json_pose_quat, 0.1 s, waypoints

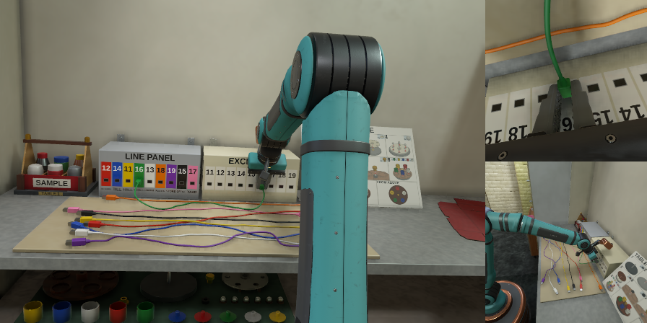R 856 -151 65, 57 -9 -82, 16 99 0, 14. Camera -344 260 381, 94 -27 -19, -26 -96 6
{"arm": {"position": [0.856, -0.151, 0.065], "rotation": [0.301, 0.078, 0.950, -0.023], "gripper": 0.014}}

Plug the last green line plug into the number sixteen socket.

{"arm": {"position": [0.854, -0.151, 0.064], "rotation": [0.297, 0.082, 0.951, -0.026], "gripper": 0.022}}
